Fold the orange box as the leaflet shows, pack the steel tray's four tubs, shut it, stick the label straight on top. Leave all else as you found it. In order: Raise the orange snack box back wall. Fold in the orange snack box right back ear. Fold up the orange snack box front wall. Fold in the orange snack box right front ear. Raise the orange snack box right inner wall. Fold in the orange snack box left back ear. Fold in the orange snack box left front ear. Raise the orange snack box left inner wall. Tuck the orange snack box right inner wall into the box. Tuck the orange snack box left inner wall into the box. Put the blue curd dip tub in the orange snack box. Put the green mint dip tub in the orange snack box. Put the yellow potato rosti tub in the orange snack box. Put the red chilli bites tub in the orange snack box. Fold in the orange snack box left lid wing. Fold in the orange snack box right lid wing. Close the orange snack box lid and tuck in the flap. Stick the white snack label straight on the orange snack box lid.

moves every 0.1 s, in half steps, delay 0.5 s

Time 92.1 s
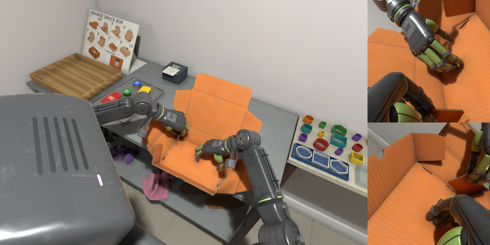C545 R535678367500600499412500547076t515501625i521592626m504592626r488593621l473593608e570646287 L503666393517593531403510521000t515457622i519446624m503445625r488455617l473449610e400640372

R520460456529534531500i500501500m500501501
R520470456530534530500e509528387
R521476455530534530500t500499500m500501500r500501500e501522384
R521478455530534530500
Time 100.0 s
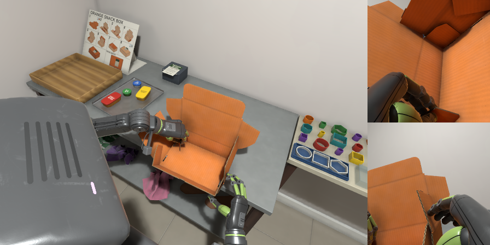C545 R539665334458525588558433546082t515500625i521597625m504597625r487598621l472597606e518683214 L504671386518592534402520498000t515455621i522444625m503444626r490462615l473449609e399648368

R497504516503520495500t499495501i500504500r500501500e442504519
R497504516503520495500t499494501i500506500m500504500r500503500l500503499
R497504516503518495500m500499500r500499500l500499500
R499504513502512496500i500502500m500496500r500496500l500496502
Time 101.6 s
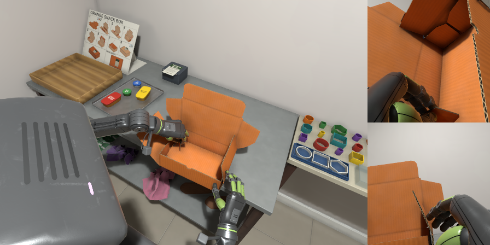C545 R540665339475522594556424533048t517522625i520589626m504580625r488581621l473582609e509686221 L504671386518592534402520498000t515455621i522444625m503444626r490462615l473449609e399648368

R489498510485494466500m501498500e596466479
R488498512482494472500e632442478
R488500512483494475500e619440487
R488500512486492478500e561468502
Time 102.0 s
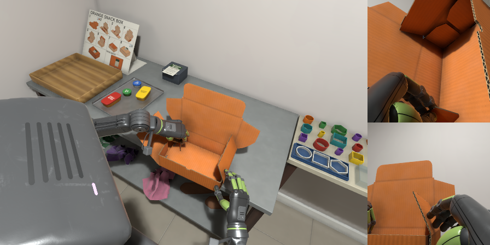C545 R541666339466531589539418543049t517523624i520591626m503581625r488582621l473584609e523684218 L504671386518592534402520498000t515455621i523444625m503444626r490463615l473449609e398648368

R488500512486492482500e500506513
R487500514482490481500e491516520
R487502514481484480500e517504525
R489502515479478484500e551482528
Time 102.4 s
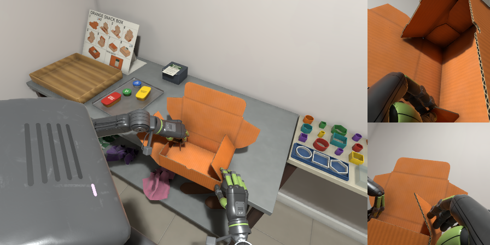C545 R539665339473546585518416551045t518526624i520591626m502580624r488582621l473584609e542677214 L504671386518592534402520498000t515455621i523444625m503444626r490463615l473449609e399648368

R492504516477472487500e572466531
R496504514478474490500
R497502512480478491500
R498504508485482491500t499500500i500498500m501498500
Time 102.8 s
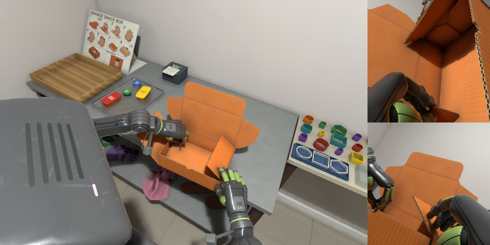C545 R538665340477558579504420560045t517526624i520591626m502581624r488582621l473584609e547675216 L504671386518592534402520498000t515455621i523444625m503444626r490463615l473449609e398648368

R499504506486488491500t498492501i501496500m501501501r500501500l500501500
R500504504486492491500t498484501i501495500m501504501r500503500l500502500
R500504504486492491500i500494500m501503501r500501500
R502504505486492491500t499483499i500500499m501506500r500505500l500505500
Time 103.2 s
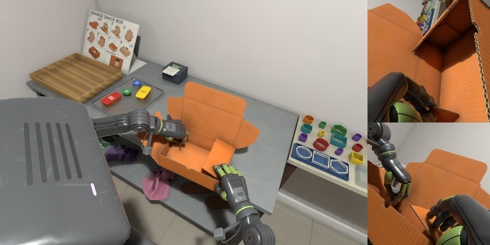C545 R537665341473569567487428569045t517526624i520591626m503581625r488582621l473584609e559670222 L504671386518592534402520498000t515455621i523444625m503444626r490463615l473449609e398648368

R502504505486494491500t499491499i500501499r500503500l500502500
R504506506486492491500t500493500i500506500m500508501r500506500l500504499
R507506508488486492500i500505500m500507500l500503499
R510506511490480493500t500497500i500508500m500509500r500506500
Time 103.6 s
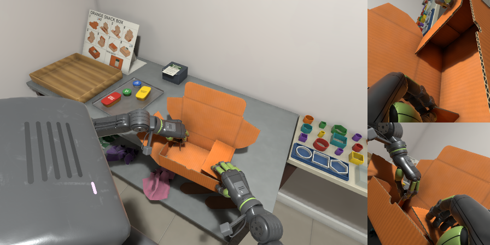C545 R537665341472578556475438574051t516519625i521587626m504582625r488583621l472585609e566666226 L504671386518592534402520498000t515455621i523444625m503444626r490463615l473449609e398648368

R511506514492476494500t500497500i500507500m500507500l500503499
R509506518493474497500t500497500i500506500r500504500l500504499
R510508520495472497500t500499500i500501500m499500500r500501500l500502499 L496544505
R509508528498470499500i500498500m499497501r500499500
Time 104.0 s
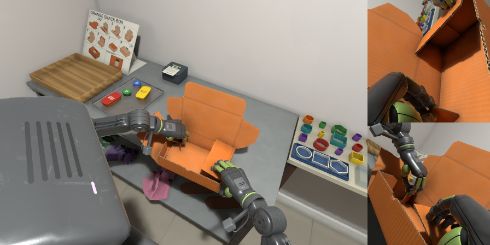C545 R538665340474584548467446577069t515504624i521588625m504589625r487588621l472589609e570663230 L504671386518592534402520498000t515455621i523444625m503444626r490463615l473449609e398648368

R510510536501466503500t500503500m499498501r500497500l500498501
R510510536504468506500i500495500m500495500
R507508532504472506500t500505500i500494500m500495500r500496500l500499500
R505508527502476505500i500494500m500495500
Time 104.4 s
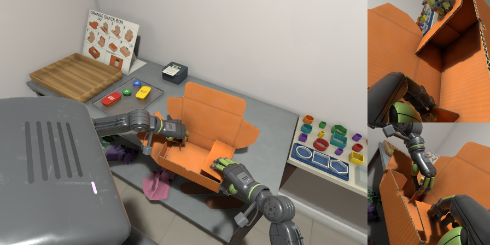C545 R540666341471587540454451574082t515501624i521597625m504598625r487593621l472593608e573660237 L504671386518592534402520498000t515455621i523444625m503444626r490463615l473449609e398648368

R507506523501480507500t500505500i499494500m500494500r500495500l500497501
R507506519501482507500i499494500
R507506519501484507500t500506500m500498500r500498500
R508506517501486507500t500506500r500499500
